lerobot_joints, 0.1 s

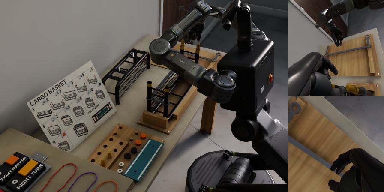R joints 100 57 -85 56 -79 93 -97, 576 -429 101, -9 77 -63, 7 -62 -78, 19, tips 15 30 124, 24 64 126, 6 64 125, -10 41 66, -21 39 59. L joints 113 0 -64 101 77 -89 48, 381 -162 303, 0 1 -100, -59 81 0, 19, tips 15 -23 125, 15 -71 125, 6 -44 74, -10 -40 66, -22 -39 60. Torso joints 152. Base. Camera -332 1403 1180, 45 -66 -60, -83 -56 0
{"right_j1.pos": 99.6, "right_j2.pos": 56.8, "right_j3.pos": -85.2, "right_j4.pos": 55.6, "right_j5.pos": -78.8, "right_j6.pos": 93.1, "right_j7.pos": -97.4, "right_grip.pos": 20, "right_thumb_x.pos": 14.7, "right_thumb_y.pos": 30.0, "right_thumb_z.pos": 124.0, "right_index_x.pos": 23.9, "right_index_y.pos": 64.4, "right_index_z.pos": 125.9, "right_middle_x.pos": 5.9, "right_middle_y.pos": 64.0, "right_middle_z.pos": 124.9, "right_ring_x.pos": -9.7, "right_ring_y.pos": 40.7, "right_ring_z.pos": 66.1, "right_little_x.pos": -21.1, "right_little_y.pos": 39.4, "right_little_z.pos": 59.3, "left_j1.pos": 112.5, "left_j2.pos": -0.4, "left_j3.pos": -63.9, "left_j4.pos": 101.1, "left_j5.pos": 77.1, "left_j6.pos": -89.1, "left_j7.pos": 47.7, "left_grip.pos": 20, "left_thumb_x.pos": 15.0, "left_thumb_y.pos": -23.2, "left_thumb_z.pos": 124.6, "left_index_x.pos": 15.1, "left_index_y.pos": -70.8, "left_index_z.pos": 125.4, "left_middle_x.pos": 6.4, "left_middle_y.pos": -43.5, "left_middle_z.pos": 74.0, "left_ring_x.pos": -10.2, "left_ring_y.pos": -40.1, "left_ring_z.pos": 65.9, "left_little_x.pos": -21.6, "left_little_y.pos": -38.7, "left_little_z.pos": 59.7, "t1.pos": 151.8, "forward.pos": 0.0, "left.pos": 0.0, "turn_left.pos": 0.0}

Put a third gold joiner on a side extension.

{"right_j1.pos": 99.7, "right_j2.pos": 56.8, "right_j3.pos": -85.2, "right_j4.pos": 55.8, "right_j5.pos": -78.8, "right_j6.pos": 93.2, "right_j7.pos": -97.2, "right_grip.pos": 20, "right_thumb_x.pos": 14.8, "right_thumb_y.pos": 30.5, "right_thumb_z.pos": 124.0, "right_index_x.pos": 24.0, "right_index_y.pos": 64.3, "right_index_z.pos": 125.9, "right_middle_x.pos": 5.9, "right_middle_y.pos": 64.0, "right_middle_z.pos": 124.9, "right_ring_x.pos": -9.8, "right_ring_y.pos": 40.7, "right_ring_z.pos": 66.2, "right_little_x.pos": -21.7, "right_little_y.pos": 39.5, "right_little_z.pos": 58.6, "left_j1.pos": 112.2, "left_j2.pos": 6.8, "left_j3.pos": -61.4, "left_j4.pos": 107.1, "left_j5.pos": 80.5, "left_j6.pos": -90.9, "left_j7.pos": 47.2, "left_grip.pos": 22, "left_thumb_x.pos": 15.2, "left_thumb_y.pos": -22.3, "left_thumb_z.pos": 124.7, "left_index_x.pos": 15.0, "left_index_y.pos": -72.2, "left_index_z.pos": 125.4, "left_middle_x.pos": 6.6, "left_middle_y.pos": -43.3, "left_middle_z.pos": 73.2, "left_ring_x.pos": -10.3, "left_ring_y.pos": -40.1, "left_ring_z.pos": 65.7, "left_little_x.pos": -21.4, "left_little_y.pos": -38.7, "left_little_z.pos": 59.8, "t1.pos": 151.4, "forward.pos": -0.1, "left.pos": 0.1, "turn_left.pos": 0.0}
